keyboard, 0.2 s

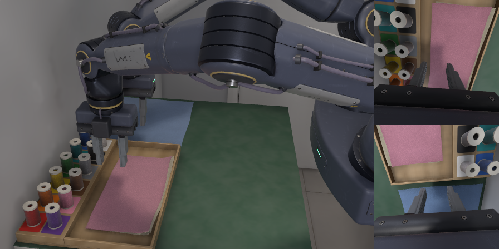R -129 488 864, 0 100 0, -99 0 14, 41. L -153 488 696, 0 100 0, 99 0 -14, 39. Base. Camera 570, 0 50 86, 100 -1 0

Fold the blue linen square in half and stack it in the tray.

R> d5 f1 w38 z2 L> d5 f1 w37 z4
